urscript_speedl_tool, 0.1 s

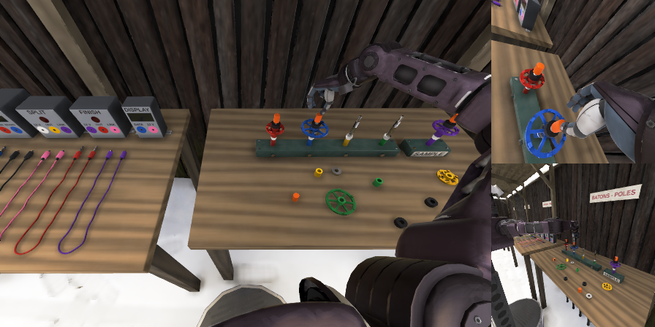R 218 372 506, 0 100 0, -58 0 82, 27, tips 12 20 105, 20 59 105, 6 59 105, -8 33 55, -18 33 49. Base. Camera 557, 0 79 62, 100 0 0

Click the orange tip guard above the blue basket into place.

speedl(in_tool([-0.004, 0.018, 0.012, 0.00, 0.00, 0.00]), a=5)
rq_move(171)
set_thumb([0.000, 0.000, 0.000])
set_index([0.000, 0.000, 0.000])
set_middle([0.000, 0.000, 0.000])
set_ring([0.000, 0.000, 0.000])
set_little([0.000, 0.000, 0.000])
set_base([0.000, 0.000, 0.00])
